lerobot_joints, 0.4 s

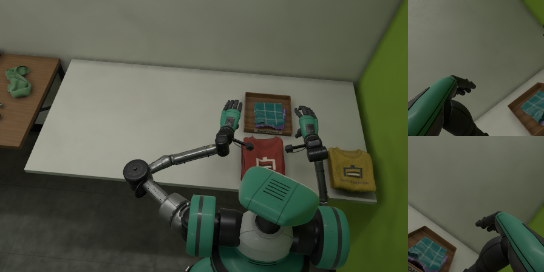R joints 28 17 -9 129 8 -67 16, 575 -162 1060, 65 10 -75, 75 9 66, 96, tips 15 -12 123, 21 102 125, 4 106 125, -13 106 122, -28 104 102. L joints 83 56 -76 128 10 -62 77, 574 99 1065, 66 -12 -74, -73 13 -67, 96, tips 15 12 123, 21 -106 124, 4 -106 125, -13 -107 122, -28 -104 103. Torso joints 232. Base. Camera -367 184 2262, 57 3 -82, 9 -100 2
{"right_j1.pos": 27.5, "right_j2.pos": 17.0, "right_j3.pos": -9.4, "right_j4.pos": 129.2, "right_j5.pos": 8.3, "right_j6.pos": -66.7, "right_j7.pos": 15.7, "right_grip.pos": 100, "right_thumb_x.pos": 14.9, "right_thumb_y.pos": -11.9, "right_thumb_z.pos": 123.1, "right_index_x.pos": 20.8, "right_index_y.pos": 101.7, "right_index_z.pos": 125.5, "right_middle_x.pos": 3.8, "right_middle_y.pos": 106.3, "right_middle_z.pos": 125.1, "right_ring_x.pos": -12.8, "right_ring_y.pos": 106.5, "right_ring_z.pos": 121.8, "right_little_x.pos": -27.8, "right_little_y.pos": 103.9, "right_little_z.pos": 102.3, "left_j1.pos": 82.8, "left_j2.pos": 56.4, "left_j3.pos": -75.8, "left_j4.pos": 127.8, "left_j5.pos": 10.0, "left_j6.pos": -61.6, "left_j7.pos": 77.0, "left_grip.pos": 100, "left_thumb_x.pos": 14.9, "left_thumb_y.pos": 12.4, "left_thumb_z.pos": 122.9, "left_index_x.pos": 21.5, "left_index_y.pos": -106.1, "left_index_z.pos": 124.0, "left_middle_x.pos": 4.0, "left_middle_y.pos": -106.3, "left_middle_z.pos": 125.5, "left_ring_x.pos": -12.6, "left_ring_y.pos": -107.3, "left_ring_z.pos": 122.0, "left_little_x.pos": -27.9, "left_little_y.pos": -103.8, "left_little_z.pos": 102.5, "t1.pos": 231.9, "forward.pos": 0.0, "left.pos": 0.0, "turn_left.pos": 0.0}

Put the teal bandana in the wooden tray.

{"right_j1.pos": 27.4, "right_j2.pos": 17.0, "right_j3.pos": -9.4, "right_j4.pos": 129.2, "right_j5.pos": 8.3, "right_j6.pos": -66.6, "right_j7.pos": 15.7, "right_grip.pos": 100, "right_thumb_x.pos": 15.0, "right_thumb_y.pos": -12.0, "right_thumb_z.pos": 123.4, "right_index_x.pos": 21.0, "right_index_y.pos": 105.4, "right_index_z.pos": 124.3, "right_middle_x.pos": 3.8, "right_middle_y.pos": 106.3, "right_middle_z.pos": 125.0, "right_ring_x.pos": -12.8, "right_ring_y.pos": 106.7, "right_ring_z.pos": 121.7, "right_little_x.pos": -27.8, "right_little_y.pos": 104.1, "right_little_z.pos": 102.2, "left_j1.pos": 82.8, "left_j2.pos": 56.5, "left_j3.pos": -75.8, "left_j4.pos": 127.9, "left_j5.pos": 9.9, "left_j6.pos": -61.7, "left_j7.pos": 77.1, "left_grip.pos": 100, "left_thumb_x.pos": 15.0, "left_thumb_y.pos": 11.9, "left_thumb_z.pos": 122.8, "left_index_x.pos": 21.4, "left_index_y.pos": -105.2, "left_index_z.pos": 124.3, "left_middle_x.pos": 4.1, "left_middle_y.pos": -105.8, "left_middle_z.pos": 125.3, "left_ring_x.pos": -12.6, "left_ring_y.pos": -107.2, "left_ring_z.pos": 122.0, "left_little_x.pos": -28.0, "left_little_y.pos": -104.9, "left_little_z.pos": 102.2, "t1.pos": 231.9, "forward.pos": -110.7, "left.pos": 1.1, "turn_left.pos": -0.1}
